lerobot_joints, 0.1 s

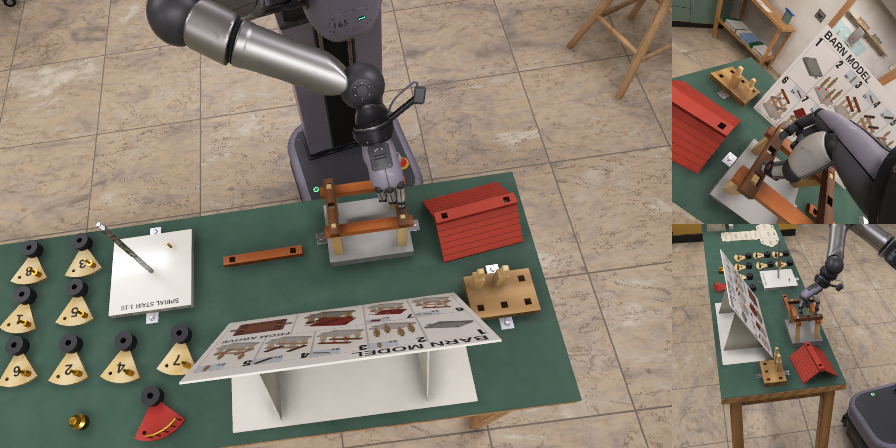R joints 132 34 54 111 80 55 -88, 527 -40 148, 3 17 -99, 98 -17 0, 25, tips 13 13 105, 13 66 106, 6 36 62, -8 34 55. Torso joints 679. Base. Camera 946 -204 958, -44 5 -90, 29 95 -9
{"j1.pos": 132.0, "j2.pos": 34.0, "j3.pos": 53.5, "j4.pos": 110.8, "j5.pos": 80.3, "j6.pos": 55.3, "j7.pos": -87.5, "grip.pos": 31, "thumb_x.pos": 12.7, "thumb_y.pos": 13.2, "thumb_z.pos": 104.8, "index_x.pos": 12.8, "index_y.pos": 65.5, "index_z.pos": 105.9, "middle_x.pos": 5.7, "middle_y.pos": 36.2, "middle_z.pos": 61.8, "ring_x.pos": -8.3, "ring_y.pos": 34.2, "ring_z.pos": 55.3, "t1.pos": 678.6, "forward.pos": 0.0, "left.pos": 0.0, "turn_left.pos": 0.0}

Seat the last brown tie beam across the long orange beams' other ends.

{"j1.pos": 131.4, "j2.pos": 34.0, "j3.pos": 53.0, "j4.pos": 111.2, "j5.pos": 78.8, "j6.pos": 54.6, "j7.pos": -86.6, "grip.pos": 31, "thumb_x.pos": 12.8, "thumb_y.pos": 13.0, "thumb_z.pos": 104.8, "index_x.pos": 12.8, "index_y.pos": 65.6, "index_z.pos": 105.9, "middle_x.pos": 5.7, "middle_y.pos": 36.4, "middle_z.pos": 61.2, "ring_x.pos": -8.2, "ring_y.pos": 34.3, "ring_z.pos": 54.7, "t1.pos": 678.6, "forward.pos": 0.0, "left.pos": 0.0, "turn_left.pos": 0.0}
